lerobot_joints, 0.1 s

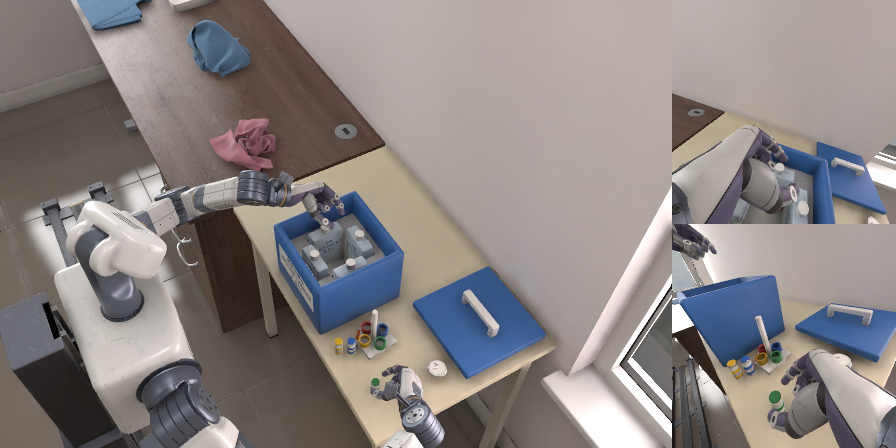R joints 26 49 -30 89 103 -63 -8, 512 -209 65, -35 61 -70, 87 50 0, 24, tips 15 20 125, 15 74 125, 6 43 74, -10 40 66, -22 39 60. L joints 43 39 -30 125 33 -81 97, 580 132 290, 38 -66 -65, -87 -50 0, 20, tips 15 -22 124, 15 -71 125, 6 -43 74, -10 -41 66, -21 -39 59. Torso joints 636. Base. Camera 62 -807 1557, 31 56 -77, 87 -49 -1
{"right_j1.pos": 25.9, "right_j2.pos": 48.9, "right_j3.pos": -30.1, "right_j4.pos": 88.8, "right_j5.pos": 103.3, "right_j6.pos": -62.5, "right_j7.pos": -7.9, "right_grip.pos": 25, "right_thumb_x.pos": 15.1, "right_thumb_y.pos": 19.6, "right_thumb_z.pos": 124.6, "right_index_x.pos": 15.0, "right_index_y.pos": 73.8, "right_index_z.pos": 125.2, "right_middle_x.pos": 6.2, "right_middle_y.pos": 43.3, "right_middle_z.pos": 74.1, "right_ring_x.pos": -10.2, "right_ring_y.pos": 40.4, "right_ring_z.pos": 65.8, "right_little_x.pos": -21.7, "right_little_y.pos": 38.9, "right_little_z.pos": 59.7, "left_j1.pos": 43.5, "left_j2.pos": 38.7, "left_j3.pos": -30.4, "left_j4.pos": 124.9, "left_j5.pos": 33.2, "left_j6.pos": -81.3, "left_j7.pos": 97.2, "left_grip.pos": 21, "left_thumb_x.pos": 15.0, "left_thumb_y.pos": -22.3, "left_thumb_z.pos": 124.3, "left_index_x.pos": 15.3, "left_index_y.pos": -70.9, "left_index_z.pos": 125.1, "left_middle_x.pos": 6.3, "left_middle_y.pos": -43.4, "left_middle_z.pos": 73.7, "left_ring_x.pos": -10.3, "left_ring_y.pos": -40.6, "left_ring_z.pos": 65.7, "left_little_x.pos": -21.4, "left_little_y.pos": -38.8, "left_little_z.pos": 59.5, "t1.pos": 635.6, "forward.pos": 0.0, "left.pos": 0.0, "turn_left.pos": 0.0}

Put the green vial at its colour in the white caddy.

{"right_j1.pos": 25.4, "right_j2.pos": 48.4, "right_j3.pos": -30.4, "right_j4.pos": 88.4, "right_j5.pos": 102.9, "right_j6.pos": -62.0, "right_j7.pos": -8.5, "right_grip.pos": 25, "right_thumb_x.pos": 15.2, "right_thumb_y.pos": 19.2, "right_thumb_z.pos": 124.7, "right_index_x.pos": 14.8, "right_index_y.pos": 74.0, "right_index_z.pos": 125.2, "right_middle_x.pos": 6.2, "right_middle_y.pos": 43.6, "right_middle_z.pos": 73.8, "right_ring_x.pos": -10.2, "right_ring_y.pos": 40.5, "right_ring_z.pos": 65.8, "right_little_x.pos": -21.4, "right_little_y.pos": 38.9, "right_little_z.pos": 59.8, "left_j1.pos": 43.5, "left_j2.pos": 38.6, "left_j3.pos": -30.4, "left_j4.pos": 124.9, "left_j5.pos": 33.2, "left_j6.pos": -81.3, "left_j7.pos": 97.2, "left_grip.pos": 20, "left_thumb_x.pos": 15.6, "left_thumb_y.pos": -22.6, "left_thumb_z.pos": 124.2, "left_index_x.pos": 15.2, "left_index_y.pos": -70.5, "left_index_z.pos": 125.1, "left_middle_x.pos": 6.2, "left_middle_y.pos": -43.5, "left_middle_z.pos": 73.9, "left_ring_x.pos": -10.4, "left_ring_y.pos": -40.6, "left_ring_z.pos": 65.2, "left_little_x.pos": -21.1, "left_little_y.pos": -39.4, "left_little_z.pos": 58.9, "t1.pos": 635.6, "forward.pos": 0.0, "left.pos": -0.2, "turn_left.pos": 0.0}
